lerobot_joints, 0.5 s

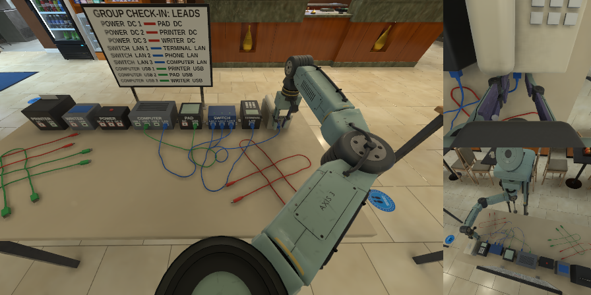R joints 57 98 -83 64 94 -98 7, 812 -263 854, 2 -1 -100, 2 -100 1, 31. Torso joints 564. Base. Head 0 46. Camera 237 0 1295, 70 0 -72, 0 -100 0
{"j1.pos": 56.6, "j2.pos": 98.1, "j3.pos": -83.3, "j4.pos": 64.0, "j5.pos": 93.9, "j6.pos": -98.4, "j7.pos": 6.8, "grip.pos": 26, "t1.pos": 564.2, "forward.pos": 0.0, "left.pos": 0.0, "turn_left.pos": 0.0, "pan.pos": -0.1, "tilt.pos": 45.9}

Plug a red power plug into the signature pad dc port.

{"j1.pos": 70.6, "j2.pos": 98.6, "j3.pos": -78.8, "j4.pos": 86.0, "j5.pos": 97.4, "j6.pos": -101.5, "j7.pos": -13.2, "grip.pos": 26, "t1.pos": 565.2, "forward.pos": 0.2, "left.pos": 0.0, "turn_left.pos": 0.0, "pan.pos": 0.0, "tilt.pos": 45.9}
